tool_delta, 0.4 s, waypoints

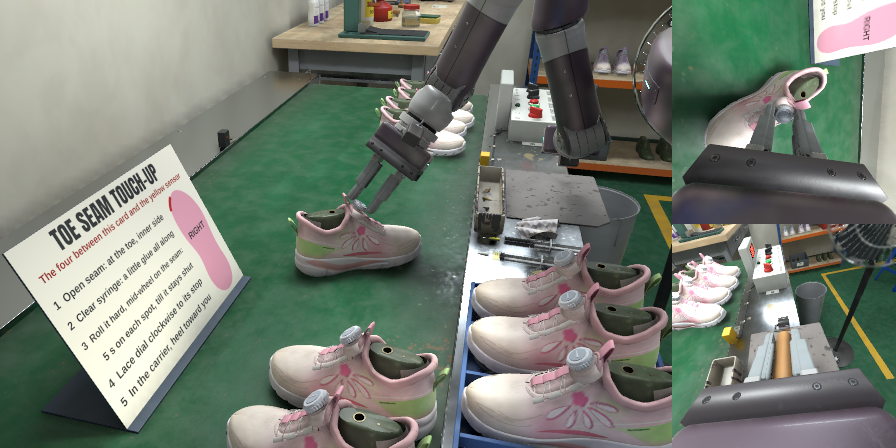R 452 400 1110, 24 41 88, 97 -2 -26, 22. L 46 409 877, -59 79 -17, -76 -46 46, 27. Base. Camera 512, 0 46 89, 100 0 0

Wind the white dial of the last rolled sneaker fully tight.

R500500500500500500490 L500498502500500536492 B500500500
